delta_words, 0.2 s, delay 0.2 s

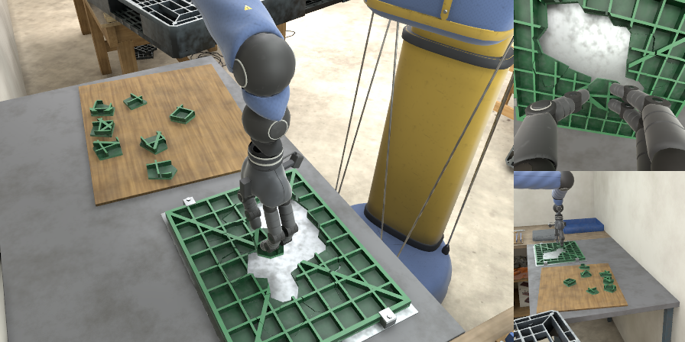R 14 665 595, 0 100 0, 57 0 -82, 33, tips 0 -29 177, 15 27 178, -15 26 178. Base. Camera 754, 0 65 76, 100 0 0

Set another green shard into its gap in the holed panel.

R right 27 down 16 near 53 cw 6 close 15t500507498i500494498m500494498 B500500500
